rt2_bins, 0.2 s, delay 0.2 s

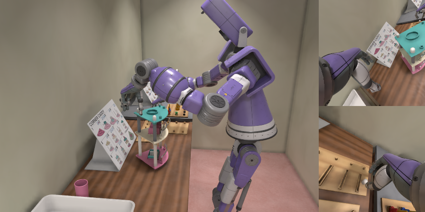R 498 -503 855, 0 0 -100, 97 -25 0, 31, tips 16 24 125, 24 70 125, 6 71 125, -10 40 66. L 475 316 1172, 0 0 -100, -83 56 0, 76, tips 15 -1 124, 24 -92 125, 7 -92 125, -10 -41 66. Base. Camera 202 1408 1566, 14 -94 -32, -99 -14 -1

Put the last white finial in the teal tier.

0 129 127 110 128 130 128 198 127 134 128 128 124 128 128 124 128 128 128 128 128 128 128 128 128 128 52 128 128 128 128 128 128 128 128 128 128 128 128 128 128 128
